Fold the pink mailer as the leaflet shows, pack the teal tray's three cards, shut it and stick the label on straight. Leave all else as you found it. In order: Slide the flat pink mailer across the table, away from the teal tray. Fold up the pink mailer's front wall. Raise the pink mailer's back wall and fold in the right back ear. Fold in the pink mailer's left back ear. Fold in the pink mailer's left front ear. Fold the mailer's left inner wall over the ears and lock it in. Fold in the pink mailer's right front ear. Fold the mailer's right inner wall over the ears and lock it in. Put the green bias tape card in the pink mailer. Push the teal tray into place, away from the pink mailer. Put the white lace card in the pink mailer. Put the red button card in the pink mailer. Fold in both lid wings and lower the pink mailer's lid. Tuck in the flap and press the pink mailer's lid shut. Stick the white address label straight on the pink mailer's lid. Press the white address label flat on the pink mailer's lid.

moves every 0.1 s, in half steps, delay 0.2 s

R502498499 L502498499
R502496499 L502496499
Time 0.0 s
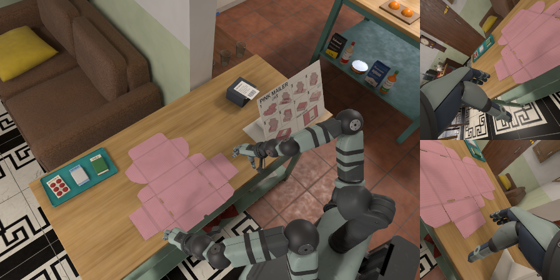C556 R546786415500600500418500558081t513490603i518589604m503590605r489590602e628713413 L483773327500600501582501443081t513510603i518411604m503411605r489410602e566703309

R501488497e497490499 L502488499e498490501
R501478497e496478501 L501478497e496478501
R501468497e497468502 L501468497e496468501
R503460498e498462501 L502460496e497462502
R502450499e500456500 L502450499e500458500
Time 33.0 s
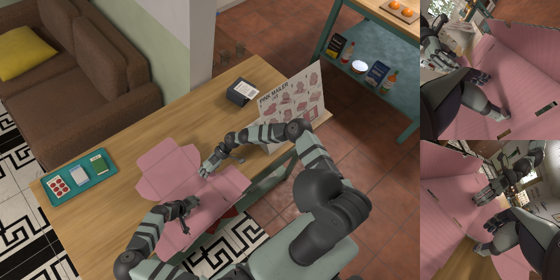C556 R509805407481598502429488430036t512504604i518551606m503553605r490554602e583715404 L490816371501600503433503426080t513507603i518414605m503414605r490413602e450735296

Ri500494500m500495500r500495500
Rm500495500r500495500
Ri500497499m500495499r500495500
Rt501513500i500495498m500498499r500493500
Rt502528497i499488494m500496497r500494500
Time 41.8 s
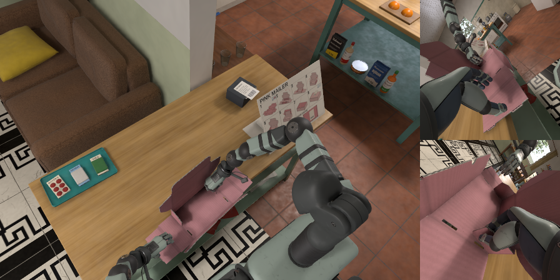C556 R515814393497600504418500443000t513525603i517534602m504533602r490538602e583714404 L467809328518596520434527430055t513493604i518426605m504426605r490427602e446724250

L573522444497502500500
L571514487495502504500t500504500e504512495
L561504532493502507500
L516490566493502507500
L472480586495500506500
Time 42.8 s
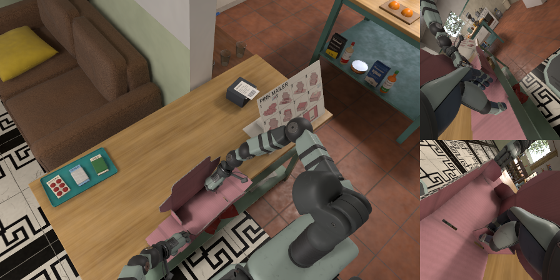C556 R515814393497600504418500443000t513525603i517534602m504533602r490538602e583714404 L482810335510599511430515430052t513493604i518428605m504429605r490428602e444726259

L543510526496508505500e505516551
L527508510498506503500e504514525
L509502501499502502500
L483496493501496498500
L465490480505492496500
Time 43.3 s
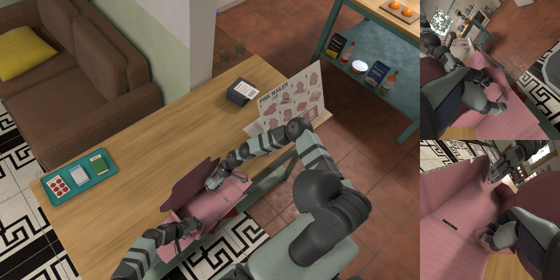C556 R515814393497600504418500443000t513525603i517534602m504533602r490538602e583714404 L491811347505600504425507434052t513493604i517429605m504428605r489428602e444728277

L452488453509486491500
L447488430512482487500
L449488421516478485500
L454490427518474486500t500502500i500499500m500499500r500498500
L475500442519472487500t500506500i500495500m500495500r500495500
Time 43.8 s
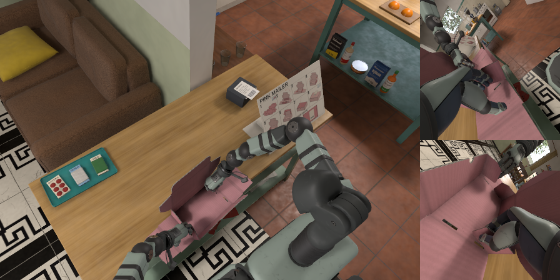C556 R515813393497600504418500443000t513525603i517534602m504533602r490538602e583714404 L482809338510599511432515428053t513493604i517428605m504428605r489428602e444726261

L497514453520474490500t500509500i500492500m500492500r500491500
L507520456520474492500t500511500i500490500m500489500r501490500
L510520455520474492500t500511499i500489499m500489500r501491500
L509518457521474491500i500493499r500493500
L507520456521472491500
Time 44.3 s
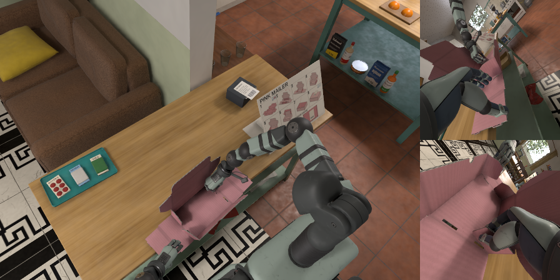C556 R515813393497600504418500443000t513525603i517534602m504533602r490538602e583714404 L477810323516594532454535419069t513501605i518420606m503420605r489419602e450724240

L509520457520472492500
L508520459520472492500
L507524463520472492500
L510534470521474495500
L512556487520474497500e528602530
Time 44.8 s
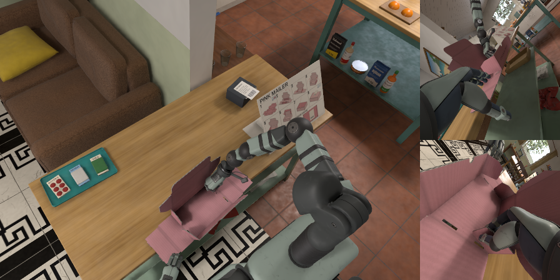C556 R515813393497600504418500443000t513525603i517534602m504533602r490538602e583714404 L478815312513584552478554419081t513508604i518413605m503413605r489413602e452729236

L515576503518472498500e550626529
L517590515520472500500e578636522
L517588517519474501500e598624512
L510556510510482500500e573574501
hold
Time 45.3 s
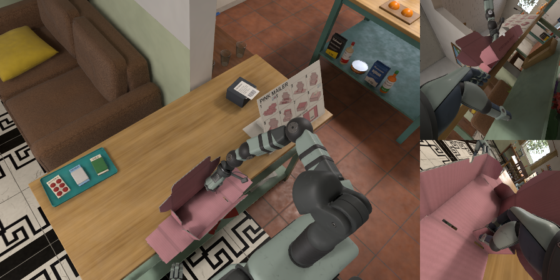C556 R515814393497600504418500443000t513525603i517534602m504533602r490538602e583714404 L481831310502573568499568427081t513509604i518413605m503413605r489413602e463757243

hold
L499500502
hold
Lt500498501i500501501m500502500r500502500
R509518501497502498500 L480502520500498500500t500501500i500499500m500498500r500498500e498502503
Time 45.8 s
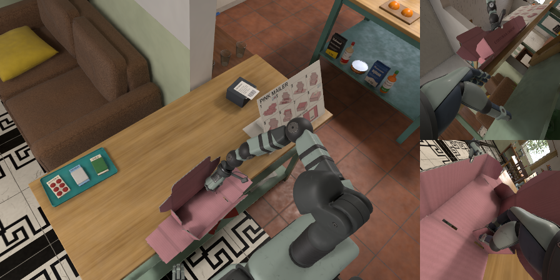C556 R515814393497600504418500443000t513525603i517534602m504533602r490538602e583714404 L482838311496570572504572430081t513509604i518413605m503413605r489413602e472766243

R509518501494502495500 L448508551500496500500t500502500i500498500r500497500e494504515
R506518502491500491500 L446482554m500497500e472482512
R506518502490500490500 L472434529e448444490
R507518500491500491500 L497408510499502502500
L511406513500506500500
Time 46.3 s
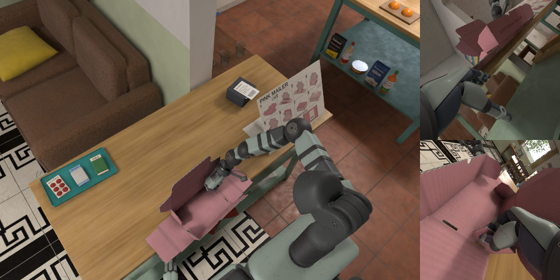C556 R515814393501600500418501443000t513525603i517534602m504533602r490538602e582714404 L473836319495570571506572430081t513510603i518412605m503411605r489410602e470765245

L518412523498506499500
L526418529496504499500
L531426535487500493500
L535434540480496483500m500499499
L536448539482492474500m500499500
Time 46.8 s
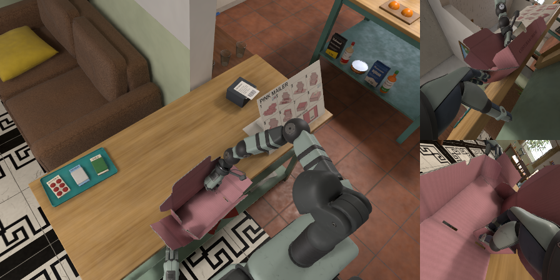C556 R515814393503600498418501443000t513525603i517534602m504533602r490538602e581715404 L477813324497572569504569428081t513510603i518413605m503411606r489410602e457747240

L534466532490484473500i501495498
R507514500 L530480527496478472500e507524507
R507510500 L530484527497476473500i501494498
R506506502 L535488533498470482500
R506502502 L544490542501456491500i501493498
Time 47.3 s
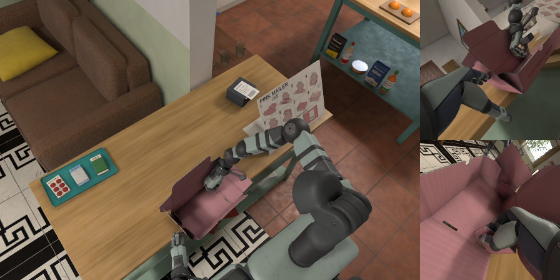C556 R515813393503600498418501443000t513525603i517534602m504533602r490538602e581715404 L485803332507579561529557423081t513510603i517414605m503410605r489410602e455742240

R506500502 L543496536500454500500e581630541
L534498525498464503500e590608523
R504502501 L524500518498472506500e588582515
L521500518498474506500i502498499e592570512
L518502513499482504500e576550508
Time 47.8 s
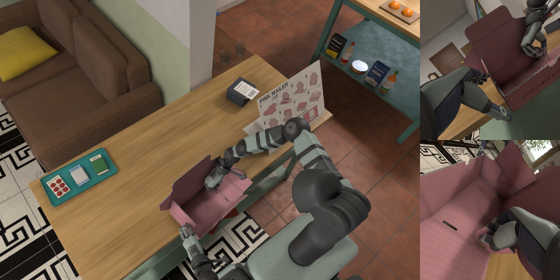C556 R515813394503600498418501443000t513525603i517534602m504534602r490538602e581714404 L494801340491579560556554437081t513510603i517409604m503410605r489410602e469766248

L510502507498492503500i503499500e536522504
L503502502
hold
hold
Li503500500
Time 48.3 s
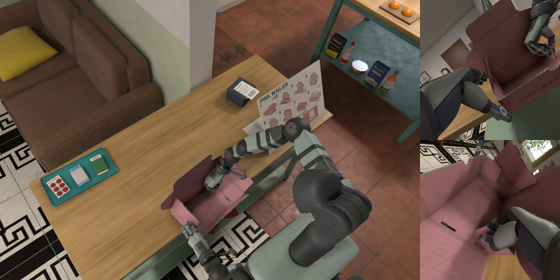C556 R515813394503600498418502443000t514525603i517534603m504533602r490538602e581714404 L496801342483580558562555443081t513510603i517409603m503410605r489410602e484777250

L503500502500502503500t500498501i503504501m500503500r500503500
L503498507503504507500
L505498511504504508500t500496501i501506502m500503500e506504499
L503498510503504507500t500499500i500504501m500500499r500503500e509504494
L501500508501502506500t500495501i500507501m500501500r500505500e510502493
L501500508504502505500t500491502i501508501m500502500e509502494
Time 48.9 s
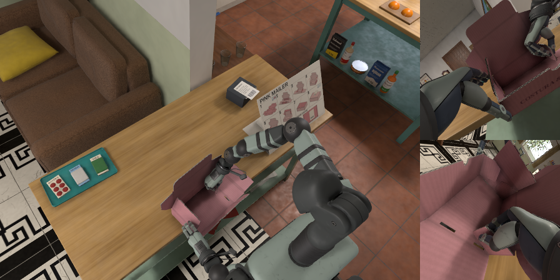C556 R515813394503600498418502443000t514525603i517535603m504533602r490538602e581714404 L496801343481578560560557444081t513509604i517413604m503413605r489413602e484777249

L501500508504502505500t500493502i502505501r500505500e508502496
L503500507504502505500i502503501e508504496
L501498508505502506500t500497501i502503501m500502501r500504500e510502497
L501500508507502507500t500496500i502504500m500502500
L501500508506502509500t501495501i502504500m500502500e511502495
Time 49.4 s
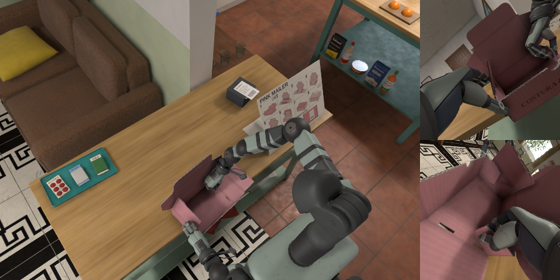C556 R515813394503600498418502443000t514525603i517535603m504533602r490538602e581714404 L495801345478575562558561446072t512501606i516420606m503415605r489419602e487778247

L503500507507502510500
L503500507509506509500m500502500r500502500e499498494
L503500510505520506500t500498500
L503500510500534503500m500501500
L504502508498540503500t500497500
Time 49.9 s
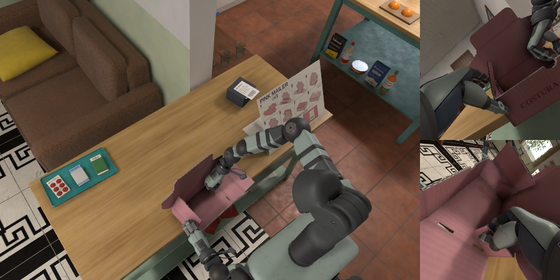C556 R515813394503600498418502443000t514525603i517535603m504532602r490538602e581714404 L495800346474570567553568450067t512500606i516423606m503417605r489422602e490778246

Rt502534482m501494496 L503502507499534502500i502502500
L505502504499520502500
hold
R504502495499500502500 L504500501t500495500m500501500r500501500
Li502503501
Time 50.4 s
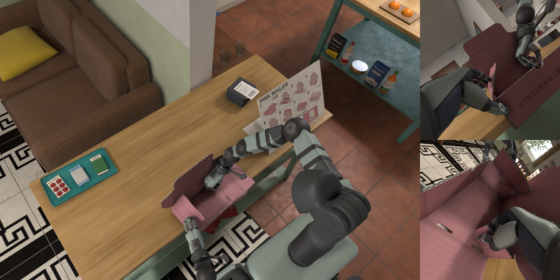C556 R515813394504600498418502443000t514525603i517535603m504532602r490538602e581714404 L495800348490570571538569438067t513501606i516423605m503418605r489423602e475769244

L502500501502502501500
Lt500495500m500501500r500501500
hold
L503500502499504502500i501503500m500501500r500501500
L505500506496508502500i501504500m500501500r500501500
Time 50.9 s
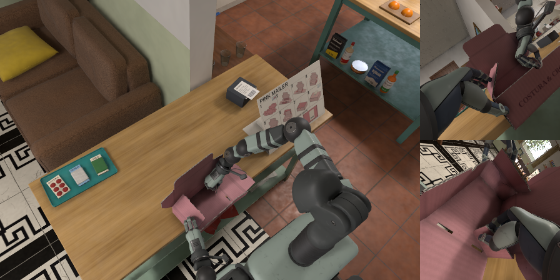C556 R515813394503600498417501444000t514525603i517535603m504532602r490538602e581714404 L495800348490569571537569438066t513500605i516423606m503419605r489424602e475769244

L507502510493510503500
L509502511493512503500
L507502510492514501500t500494501i501503500m500502500r500502500e482488504
L506502509486518499500e473478503
L506504509482520502500t500494500
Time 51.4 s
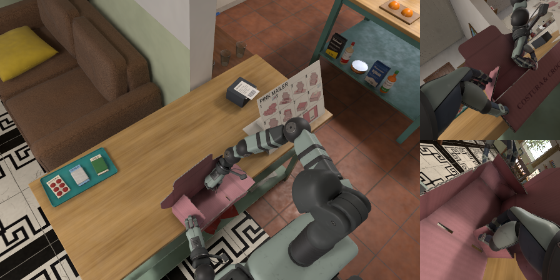C556 R515813394503600498417501444000t514525603i517535603m504532602r490538602e581714404 L496800350494572569533567434064t513500605i516425606m503420605r489425602e473767245

L504504508479522502500
L505506506479522502500t500494500i501502500m500501500
L504506505479518502500t500494500i501503500m500502500r500502500
L505508504477514501500t500494500i501504500
L503508502477512501500t500494500m500502500r500503500
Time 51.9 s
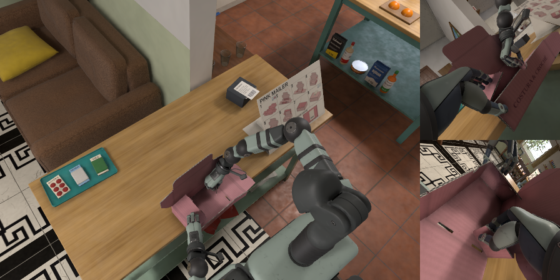C556 R515813394503600498417501444000t514525603i517535603m504532602r490538602e581714404 L497801351504582557521555419060t513497605i517427605m504422605r490427602e464760246

L500508503482510502500t500493500i500505500m500503500
Lt500492500i500505500m500504500r500503500
Li500504500r500504500
L501502498498500499500t500495500m500503500r500505500
Li500502500m500503500r500506500
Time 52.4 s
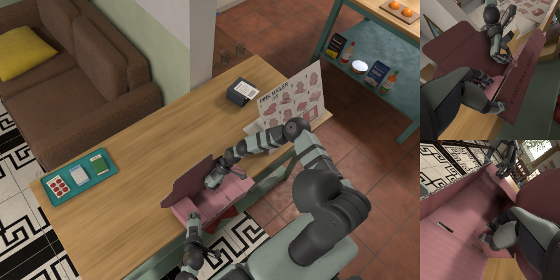C556 R515813394503600498417501444000t514525603i517535603m504532602r490538602e581714404 L498803352508590543512542410051t513493605i517432605m503426605r489429602e459755250

Lr500506500
Lt499498500r500506500
hold
hold
Rt501534482i496479486m501495497 Lt500499500
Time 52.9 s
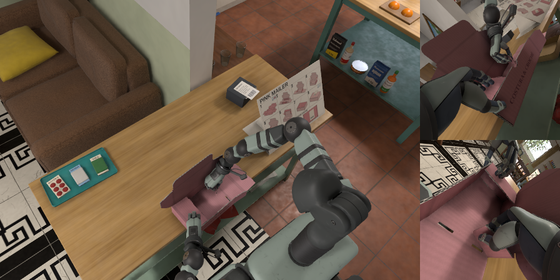C556 R515813394503600498417501444000t514525603i517535603m504532602r490538602e582714404 L498802352508590543513542410046t513491605i518435605m504429605r489431602e459755250

R500502497 L504504498494500501500t500501500i500497500m500499500r500503500
L504506498489496502500t499508500i500489501m500492500r500495501
R498500499 L507506497483494503500t499517499i500479500m500484500r501483501
L507504497482494504500t500518498i500480498m500483500r501483500
L505504496480496503500r501485498
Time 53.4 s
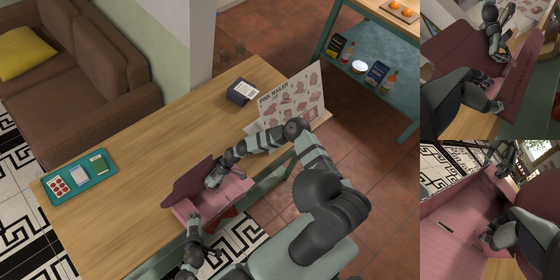C556 R515813394503600498417501444000t514525603i517535603m504532602r490538602e581714404 L498803352507592540513538409051t513493605i518431606m504427606r489431603e459756251

L507504497482494502500r500488497
L501502498485500504500i500497499m500498500r500490498
L496500499488514506500m500499500r500497500
L488500499488524506500r500502501
L485500497489528505500r500504501e478468514
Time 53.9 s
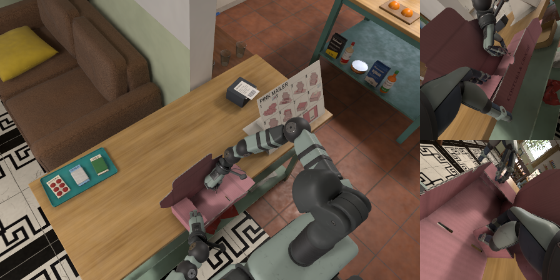C556 R515813394503600498417501444000t514525603i517535603m504532602r490538602e581714404 L499804351503597525516524404081t513510603i517415605m504410605r490407601e457756256

L486500495489528505500
L488502496489528505500
L487502501492530504500t500492501i500504500m499505500r500504500
L488502506496534502500i500505500m500507500r500505500
L487504508497536500500i500504500m500506500r500505500
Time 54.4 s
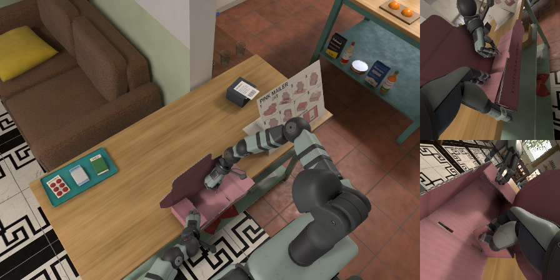C556 R515813394503600498417501444000t514525603i517535603m504532602r490538602e581714404 L496803351502599516491516402081t513511603i518412605m504409605r490410602e452748260

L486504509497536500500t499497500i500501499m500506500r500505500
L487502511500536500500t499495500i500503499m500507500r500507500
L487502511504532498500t500493500i500505498r500505500
L490504510505528496500t500494500i500493498m500506500r500505500e501502513
L490504510505528496500m500506501r500505500e501504516
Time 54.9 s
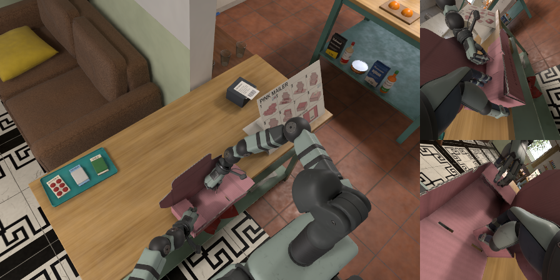C556 R515813394503600498417501444000t514525603i517535603m504532602r490538602e581714404 L492804353505599513460514409071t513502604i518419607m503417605r490418602e449743264

R500502500t500534482m501494495 L490504510505528496500i500492499m500506500e500502520
L487504511505528496500t500495501i500507501m500501501e498500526
L486510512507526493500t500491500i500510501m499501500
L484520515511520488500t500488500i500511501m499501500
L485522514507514493500t500493500i500505500
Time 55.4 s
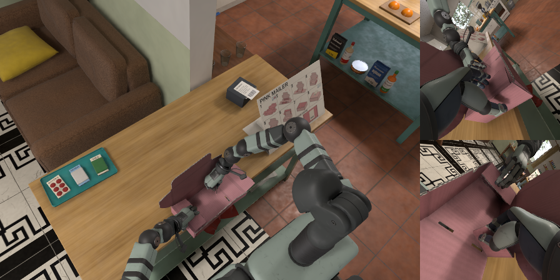C556 R515813394503600498417501444000t514525603i517535603m504532602r490538602e581714404 L489805356512598516438520424063t513495604i518415605m504423605r490425602e449743268

L491520506496506505500t500498500i500501500m500501500
L496512502490502510500t500497500i500504500m500504501r499503500
L500506500493500507500r499504500
Lt500496499m500504500r500504500
L501502498i500504500m500504500r500504500
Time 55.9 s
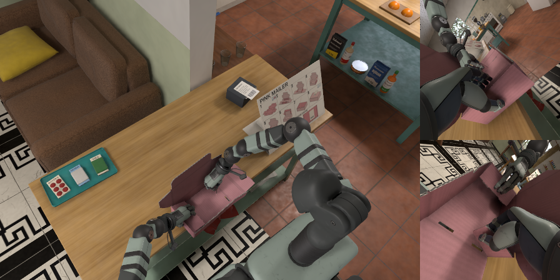C556 R515813394503600498417501444000t514525603i517535603m504533602r490538602e581714404 L486809359516598515430522432050t513486605i518423606m503424605r490425602e449744273

Lt500496500
Lt500496500r500501500
Lt500495500i500503500m500503500
hold
L501502498498500503500r500501500
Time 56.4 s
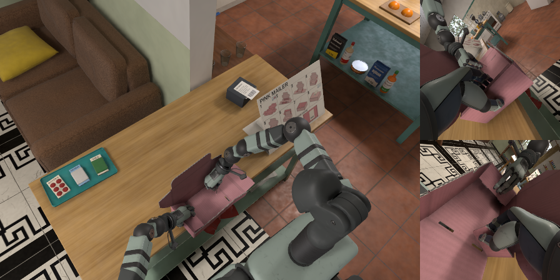C556 R515813394503600498417501444000t514525603i517535603m504533602r490538602e581714404 L486809359515598514430521432045t513485604i518427606m503427605r489429602e449744274

R500500500 L500506497494500508500t501495499m500504500
L500506497491500509500i499503499
Ri496479485m501494497 L500506497491500509500i499504499r500501500
L500506497491500509500t500496500i500504500m500504500r500501500
L500506497493500507500m500504499
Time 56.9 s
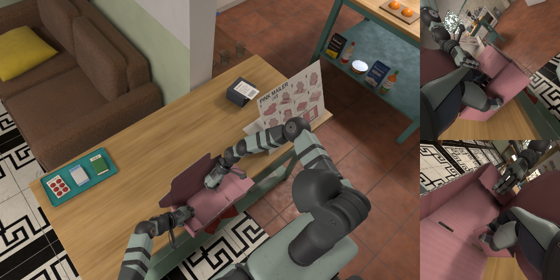C556 R515813394503600498417501444000t513525603i517535603m504533602r490538602e581714404 L486810359510599510429514431041t513482604i518429605m504428606r489429602e449743275

L498504499493500507500t500496499i500503500m500504499r500501500
L498504499494500508500i500503500m500504500
L500504497496500505500t500496499i500503500m500504500r500501500
L500506497498500503500t500496500i500503500r500501500
L500508497t500495500i500504500m500504500
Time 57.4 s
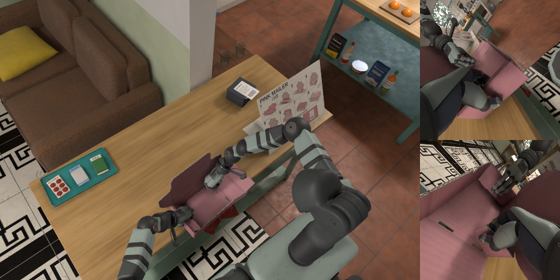C556 R515813394503600498417501444000t513525603i517535603m504533603r490538602e581714404 L485811358503600504428505431034t513479603i518432605m504432605r489431602e449742279

L500508497499500502500t500494499i500504499r500502500
L498506496t500492498i500505499m500504499
L498506496501500498500t500491498i500505499m500505499r500502500
L497504498t500491498i500505500r500502500
Rm501493495 L497504498501500498500t500491498i500505500m500505500r500502500
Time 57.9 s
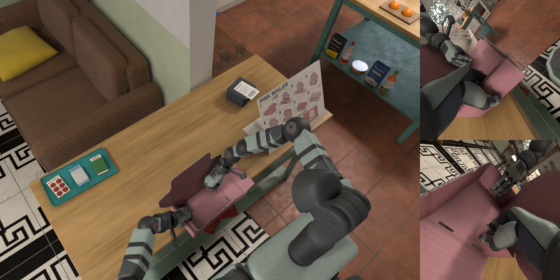C556 R515813394503600498417501444000t513525603i517535603m504533603r490538602e581714404 L485813357502600503428504430025t513474603i518436605m504436605r489433602e449742279

L497504498502500497500t501491497i500506499m500505499r500502500
L498506496t501490497i500507499m500506499r500502500
L498506496501500498500t501489497i500508499m500507499r500503500
L498506496501500498500t501489497
L498506496501498498500t501488496i499509498m500507498r500503499e505512496
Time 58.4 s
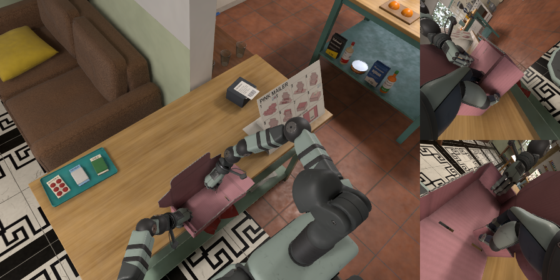C556 R515813394503600498417501444000t513525603i517535603m504533602r490538602e581714404 L484813357504600505428506431021t513471603i518438605m503438605r490435602e449743278

L498508496501498498500t501486495i499511498m500508498r500503499
L498508496501500498500
L498508496501500498500t501484494i500512497m500509497
hold
L496508495501498498500t501482493i500513497m500510497
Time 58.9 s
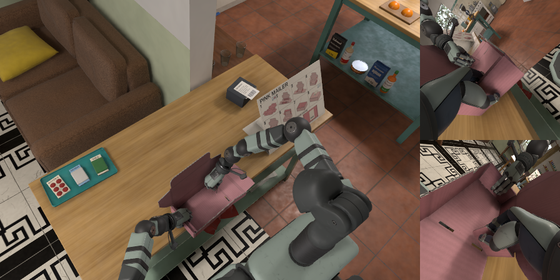C556 R515813394503600498417501444000t513525603i517535603m504533603r490538602e581714404 L484813357506600507428509431020t513471603i517439605m503438605r489437602e449744276

L496508495502500497500
L496506495502500497500t502481492i499513497r500503500
L496504495504498495500
L498502496504498495500t502480491i499515496m501511497r500504500
L498502499504500498500
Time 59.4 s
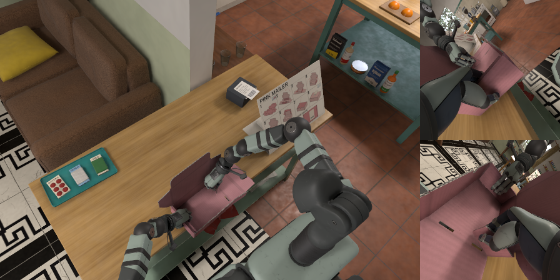C556 R515813394503600498417501444000t513525603i517535603m504533602r490538602e581714404 L484814357509599509429512431017t513469602i517439605m503439604r489438602e449744275

Lt502480491i500516496m501511497r501505499
Lt502479491i500515496m500511497r501505499
Lt503478490i500515496
Lt503477489i500515495m500510497r500504499
Lt503476488i500514495m500509497r500503499
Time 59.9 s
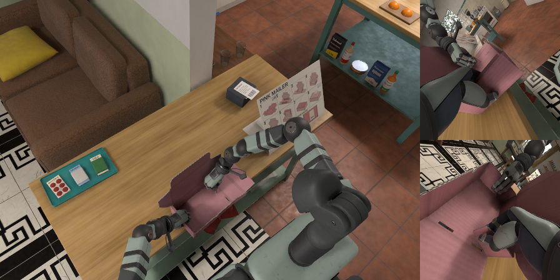C556 R515813394503600498417501444000t513525603i517535603m504532602r490538602e581714404 L483814356510599511429515431009t513466602i517445604m504444604r490442601e449744274

L503496502i499514495m500509497r500503500
Lt502476487i499515494m500510496
L505494504t503475486i499516494m501511496
Lt503474484i499517493m501512495r500504499
Lt503473483
L503496502t504472483i499518493r500505499
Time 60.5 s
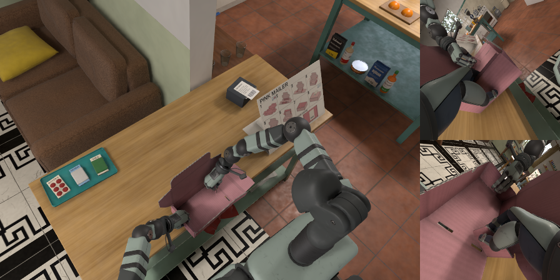C556 R515813394503600498417501444000t513525603i517535603m504532602r490538602e581714404 L483814356510599510429515431003t513463602i518448604m503447604r490445601e449744273

Lt504471482i500518492m500512495
hold
L502498501507500490500t503475486i499515494m500510496
L500500500517498480500t502478488i499513495
L498502499522498479500t501480490i499512495m500509496
L498502499521498481500t501482491i499511496m500508496
L498504499517500483500t501483492i499510496
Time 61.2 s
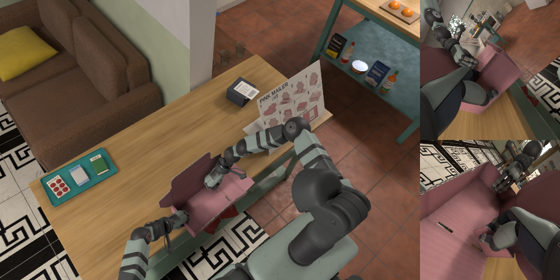C556 R515813394503600498417501444000t513525603i517535603m504532602r490538602e581714404 L483814356517597515430523432003t513464602i518448604m504447604r490446602e449745271

Rt500533483i496479485m501493495 L498506499517500483500t501483492i500508497m500506497
L497514498515500486500i500507498m500505498r500503499
L497524498t501482492m500504498r500502499
L500526497
L500526497t503478491i500510498m501503499r500502500
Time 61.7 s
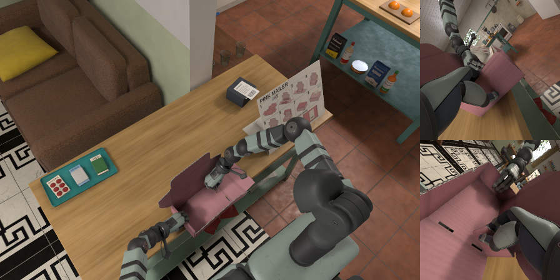C556 R515812394503600498417501444000t513525603i517535603m504532602r490538602e581714404 L483814356529592528434540436006t513467603i518448603m503449604r490447601e451747268

Lr500501500
hold
L498524496503500492500
L499526494
L498528496
L498530496
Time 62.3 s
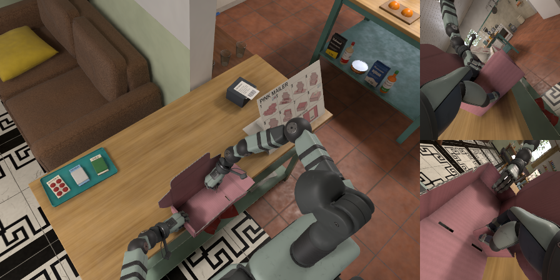C556 R515812394503600498417501444000t513525603i517535603m504532602r490538602e581714404 L483814357528591529434540437008t514468603i518446604m504449604r490447601e451747269

L499532494
L499534494
hold
hold
L501520496497500498500t503474487i499513496m500504498r500502500
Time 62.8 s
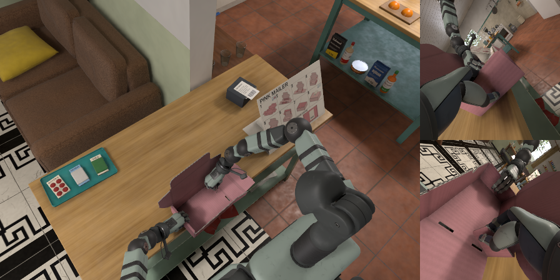C556 R515812394503600498417501444000t513525603i517535603m504532602r490538602e581714404 L483814357528591529434541437008t514468603i518446604m504449604r490447601e451748269

L501508496492500504500t505465478i499519492m500508496r500504499e501504498
L502496497491500506500t505464477i499519492
L502486497491500506500i498516493m500509496r500505499
R504500495500502500500 L504484495498502503500
R509502491500504500500 L504488495503504500500
